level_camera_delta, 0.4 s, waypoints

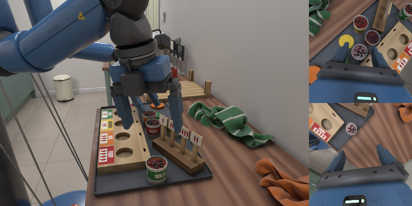R -8 191 360, 16 98 8, 93 -13 -35, 94. L -23 313 712, 46 77 -45, -69 0 -72, 68. Base. Camera 400, -1 39 92, 100 1 0

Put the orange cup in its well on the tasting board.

R500500500 L500530500500499500497 B500500500
